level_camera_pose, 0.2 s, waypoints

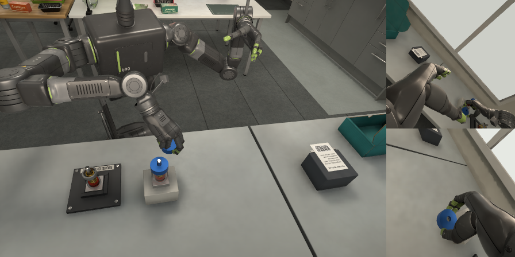R -37 563 457, 0 100 0, 82 0 -57, 43, tips 15 16 125, 24 75 126, 7 75 125, -10 43 56, -22 42 51. L 193 355 751, -61 16 -78, -79 -8 61, 96, tips 15 12 123, 21 -106 124, 4 -106 125, -13 -107 122, -28 -104 102. Camera 668, 5 72 69, 100 -7 0
R491641364500600500582500443043t500500500i500500500m500500500r500500500l500500500 L548589438439516422421492561096t500500500i500500500m500500500r500500500l500500500

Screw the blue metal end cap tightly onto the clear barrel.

R478635362500600500581500442029t502518497i499490499m500492498r500499501l501499501 L548589438439516422421492560096
